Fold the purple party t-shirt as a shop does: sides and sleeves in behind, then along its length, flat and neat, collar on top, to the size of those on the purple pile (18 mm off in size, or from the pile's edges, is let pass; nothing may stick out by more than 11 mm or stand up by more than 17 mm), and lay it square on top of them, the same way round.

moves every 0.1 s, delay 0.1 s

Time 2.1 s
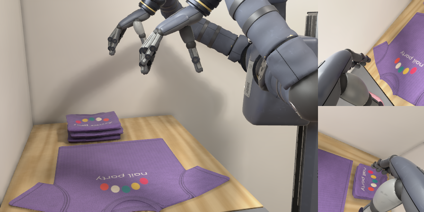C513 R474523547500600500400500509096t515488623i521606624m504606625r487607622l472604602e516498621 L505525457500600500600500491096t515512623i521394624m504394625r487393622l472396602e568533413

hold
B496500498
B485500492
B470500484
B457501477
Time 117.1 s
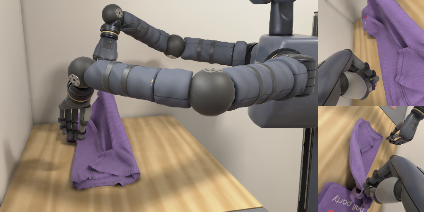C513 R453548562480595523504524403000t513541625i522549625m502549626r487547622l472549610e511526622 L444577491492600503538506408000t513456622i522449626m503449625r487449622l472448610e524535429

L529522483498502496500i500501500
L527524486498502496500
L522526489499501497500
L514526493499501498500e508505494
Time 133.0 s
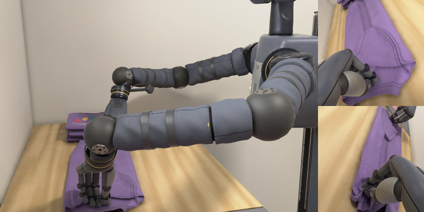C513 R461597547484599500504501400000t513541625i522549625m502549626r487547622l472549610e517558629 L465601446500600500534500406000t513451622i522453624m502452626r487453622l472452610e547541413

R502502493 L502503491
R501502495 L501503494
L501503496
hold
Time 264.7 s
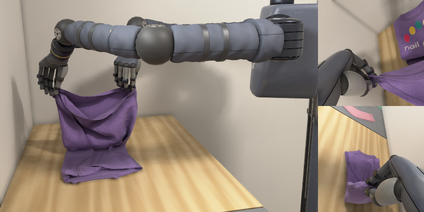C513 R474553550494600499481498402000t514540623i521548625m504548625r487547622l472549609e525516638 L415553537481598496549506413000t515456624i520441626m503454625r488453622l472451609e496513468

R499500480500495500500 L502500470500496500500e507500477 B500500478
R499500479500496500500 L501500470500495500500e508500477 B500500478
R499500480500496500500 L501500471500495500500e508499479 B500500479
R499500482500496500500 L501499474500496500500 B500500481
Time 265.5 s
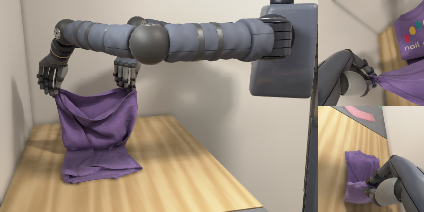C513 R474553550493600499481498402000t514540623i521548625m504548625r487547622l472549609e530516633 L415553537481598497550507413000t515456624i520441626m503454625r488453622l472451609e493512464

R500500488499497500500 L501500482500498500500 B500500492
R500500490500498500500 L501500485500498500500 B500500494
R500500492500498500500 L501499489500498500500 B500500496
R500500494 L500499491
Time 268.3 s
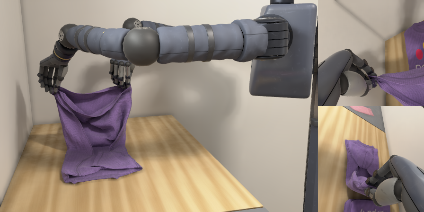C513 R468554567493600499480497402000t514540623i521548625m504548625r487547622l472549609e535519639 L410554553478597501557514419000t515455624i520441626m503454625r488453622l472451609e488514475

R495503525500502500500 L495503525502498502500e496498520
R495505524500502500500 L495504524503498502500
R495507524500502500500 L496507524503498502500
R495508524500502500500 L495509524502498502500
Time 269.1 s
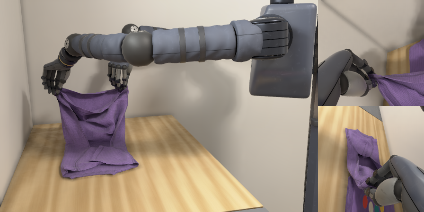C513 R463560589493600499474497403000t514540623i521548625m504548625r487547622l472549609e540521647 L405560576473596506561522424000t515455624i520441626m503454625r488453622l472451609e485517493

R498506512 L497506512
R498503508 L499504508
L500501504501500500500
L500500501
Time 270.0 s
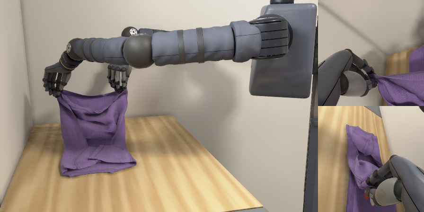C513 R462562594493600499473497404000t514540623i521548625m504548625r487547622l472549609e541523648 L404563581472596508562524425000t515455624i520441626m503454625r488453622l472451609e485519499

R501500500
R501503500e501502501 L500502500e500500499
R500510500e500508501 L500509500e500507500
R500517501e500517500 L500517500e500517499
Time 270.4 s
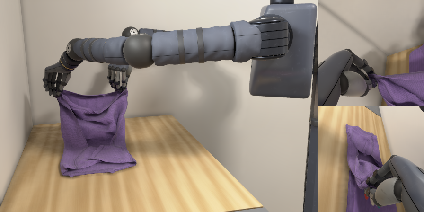C513 R462563594493600499472497404000t514540623i521548625m504548625r487547622l472549609e541523648 L404563581472596508562524425000t515455624i520441626m503454625r488453622l472451609e485519499

R500523501e500523500 L500524500e500523500
R500527500e501525500 L500528500e500525500
R500527499e500524500 L500527500e500525500
R500523500e500523500 L500523500e500523500
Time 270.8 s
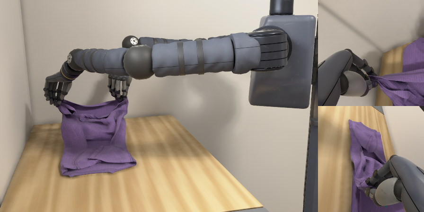C513 R462573594493600499472497404000t514540623i521548625m504548625r487547622l472549609e541532648 L404573581472596508562524425000t515455624i520441626m503454625r488453622l472451609e485528499

R500521500e500523500 L500521500e500522500
R500519500e500521500 L500519500e500521499
R501513500e500516500 L500513500e500516499
Le500508500
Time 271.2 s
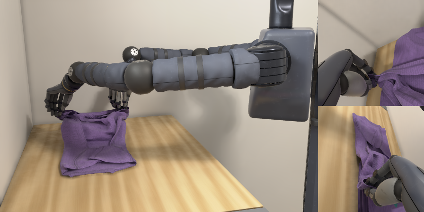C513 R462583594493600499472497404000t514540623i521548625m504548625r487547622l472549609e541542648 L404583581472596508562524425000t515455624i520441626m503454625r488453622l472451609e485538499

hold
hold
R500501500
hold
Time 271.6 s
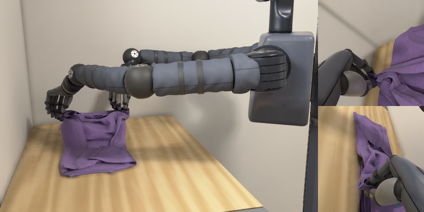C513 R462583594493600499472497404000t514540623i521548625m504548625r487547622l472549609e541544648 L404583581472596508562524425000t515455624i520441626m503454625r488453622l472451609e485540499

hold
hold
R500502501t505528487i498483492m501494497r500501500 L500502501t504472485i500518492m502508495
R500504502t503515494i499494497m500503499r500508501l499506501 L500504503t502486493i500509496m501499499r499492501l498493501
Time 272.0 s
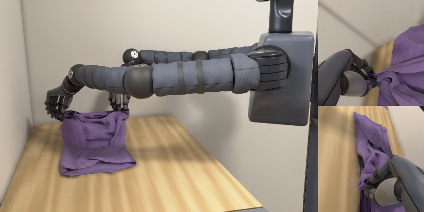C513 R462584594493600499472497404000t514540623i521549625m504548625r487547622l472549609e541544648 L404584581472596508562524425000t515455624i520441626m503454625r488453622l472451609e485540499

R499504503t501493500i500513501m500514501r499515501l498517501 L500504504t501510500i500495499m501484501r498479502l498483501
R499503504t501481501i500521501m500525502r499521501l500523500 L499503504t500523501i500488500m501475501r499480500l500477500
R500502503t502478501i500520500m500520500r501514500 L499502503t499526501i500487500m501478500r501488499
R500502503t500486501i500513499m500510499r501508499 L500502502t499516500r501493498l502492499
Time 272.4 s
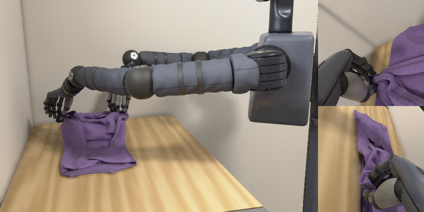C513 R462585595493600499472497404021t515529624i521564626m504567626r486565623l471569610e541545648 L403585582472596508562524425021t515469624i521433625m503434626r486433623l471431610e485541501

Rt500495500r501506499l501504499 L500501502t500505500i500497500m501497499r501495499l501497499
R499500502r500504499 L500500502t500501500
R500498502t500501500 L500498502t501501501l500499500
R500495501 L500495501
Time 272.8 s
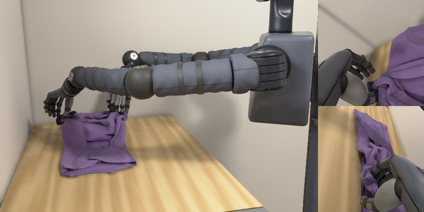C513 R462586596494600499472497404037t515520624i521573625m504572625r487572622l472575609e542545648 L403586583472596508562524425036t514479624i521427625m504428625r488428621l472426609e486541502

R500490501 L500490501
R500485500 L500485500
R501479498 L501480499t500499500
R501477497i500499500 L501477497
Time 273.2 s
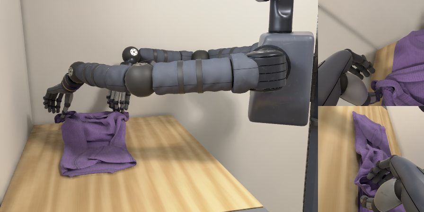C513 R462581597493600499472497404036t515521624i521573625m504572625r487573621l472575609e541543649 L403581583472596508562524425037t515479625i521427625m504428625r488427621l472425609e485539503

R501485498 L501484497
L500495499
R500500500
hold
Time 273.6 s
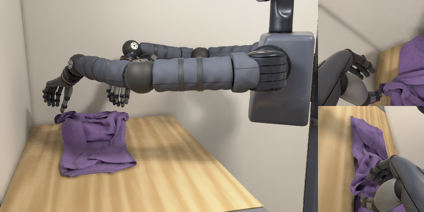C513 R462576596493600499472497404036t515521624i521572625m504572625r487573621l472575609e541541648 L403576582472596508562524425036t515479625i521427625m504428625r488427621l472425609e485536501

hold
R501498498 L502497495
R501495496 L504494490500499499500
R502492493500501500500e500492501 L506490483500498498500
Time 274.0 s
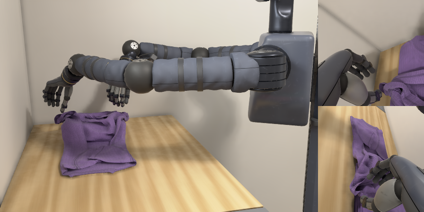C513 R462575596493600499472497404036t515521624i521572625m504572625r487573621l472575609e541540648 L404575581472596508562524426036t515479625i521427625m504428625r488427621l472425609e485536501

R503490491500502500500 L509488478499498498500
R504489490500502500500 L511486474499498497500
R505488488499502500500e500497501 L513486472499498496500e502489469
R505489488499503500500e501496502 L513488470500498496500e503490468
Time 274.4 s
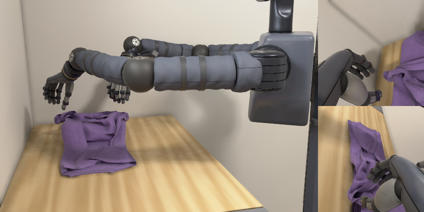C513 R463571591494600499470497405036t515521624i521572625m504572625r487573621l472575609e541537649 L408570572476597506566521428036t515479625i521427625m504428625r488427621l472425609e485533490

R505492488500503500500 L514491469500498496500e505492468
R506495488500503500500 L514494470499498496500
R506498487 L515498470499498496500
R506499488499503500500 L516500470499498497500
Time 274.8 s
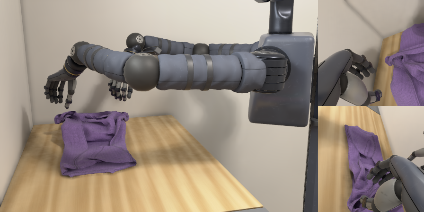C513 R465568587493600499466496406036t515521624i521572625m504572625r487573621l472575609e541536649 L414567560480598505568518429036t515479625i521427625m504428625r488427621l472425609e487530476

R506500488500503500500 L516502470498498497500
R506500488500503500500 L517503470498498497500
R507500488500503499500 L518503470499498497500
R507500488500504499500 L518505470499498496500
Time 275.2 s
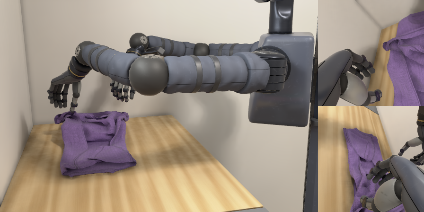C513 R468568581494600499462496408036t515521624i521572625m504572625r487573621l472575609e541536649 L422568545484599502572513431036t515479625i521427625m504428625r488427621l472425609e492530464

R507499488500504500500 L518506470499498496500
R507500488499503500500 L518506470498497497500
R507500488499503500500e500494501 L518506471498497497500
R508500487500503499500e500494501 L518507471499498497500
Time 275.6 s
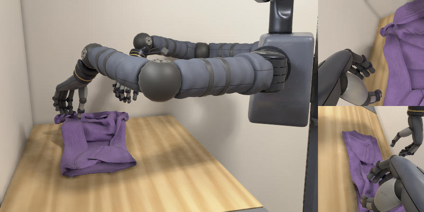C513 R471568576494600498457496410036t515521624i521572625m504572625r487573621l472575609e541535650 L430570532489599500575508434036t515479625i521427625m504428625r488427621l472425609e498531452

R507500487500503499500 L517509471499498496500
R507501486500504499500 L516510471499498496500
R507501486500504500500 L515511472500498497500
R507502486500504500500 L515513472501499497500
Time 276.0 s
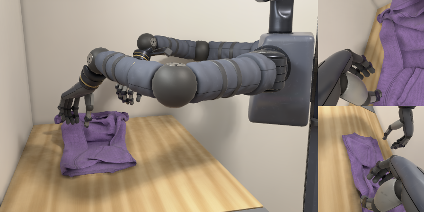C513 R475568570495600499452497412036t515521624i521572625m504572625r487573621l472575609e541533649 L438574520494600499577504437036t515479625i521427625m504428625r488427621l472425609e506532442

R507503486500504499500 L514515473501499497500
R507504487500503499500 L512515476500498497500
R505504489500503499500 L510513480500499497500
R504503492 L507510486
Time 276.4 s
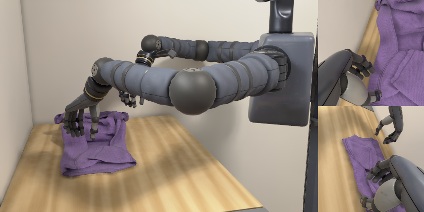C513 R477569565496600499448497415036t515521624i521572625m504572625r487573621l472575609e540532648 L443579510497600500579502438036t515479625i521427625m504428625r488427621l472425609e514534433

R503502494500501500500 L505507491500499498500
L502503495500499499500
hold
L500500500
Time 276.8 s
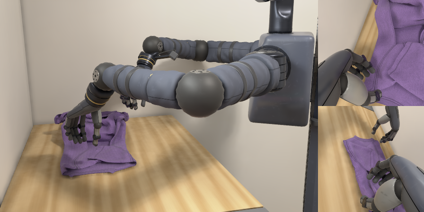C513 R479570562496600499446497416036t515521624i521572625m504572625r487573621l472575609e539532647 L445583505500600500579500439036t515479625i521427625m504428625r488427621l472425609e518534430

hold
hold
L500503501500501500500
L501506501500502500500
L501510502500504500500
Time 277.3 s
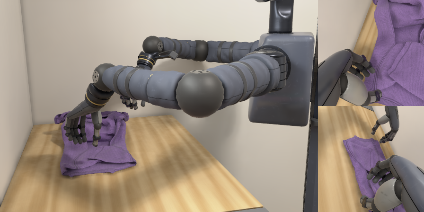C513 R478570562496600499446497416036t515521624i521572625m504572625r487573621l472575609e539532647 L445584505500600500578500438036t515479625i521427625m504428625r488427621l472425609e518535430

L502512502500505500500
L502515502500506500500
L502517502500507500500
L503519503500507500500e497501502
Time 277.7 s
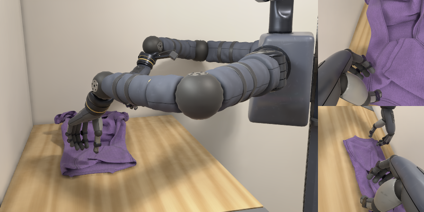C513 R478570562496600499446497416036t515521624i521572625m504572625r487573621l472575609e539532647 L446589506500600500573500432036t515479625i521427625m504428625r488427621l472425609e518536431

L503518503500506500500e497499502
L502515502500506500500e498501502
L502513502500505500500
L502510501500504500500
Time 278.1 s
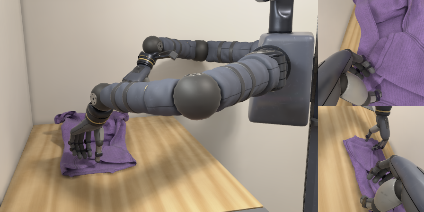C513 R478570562496600499446497416036t515521624i521572625m504572625r487573621l472575609e539532647 L447597507500600500566500425036t515479625i521427625m504428625r488427621l472425609e517536431

L501507501
L500503501500501500500
hold
hold
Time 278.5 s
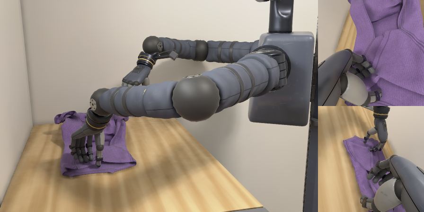C513 R478570562496600499446497416036t515521624i521572625m504572625r487573621l472575609e539532647 L447599508500600500564500423036t515479625i521427625m504428625r488427621l472425609e516537432

hold
L500500500
L500501500
L500502500
hold
L501502500
hold
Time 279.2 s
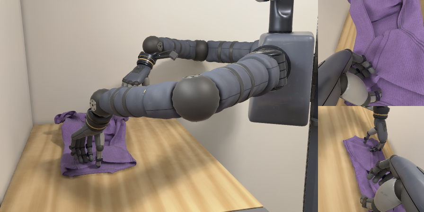C513 R478570562496600499446497416036t515521624i521572625m504572625r487573621l472575609e539532647 L447600508500600500564500423036t515479625i521428625m504428625r488427621l472425609e516537432

hold
L500501500
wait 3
L501502498
L501502495
L502502491i500501500
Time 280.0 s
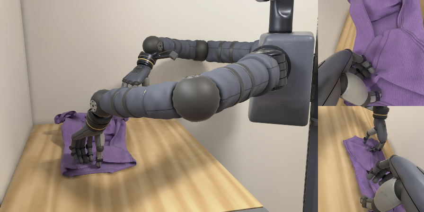C513 R479570562496600499446497416036t515521624i521572625m504572625r487573621l472575609e539532647 L447600507500600500564500423036t515479625i521428625m504428625r488427621l472425609e516537432

L503502487
L503502484
L503502482i500502500
L504502480
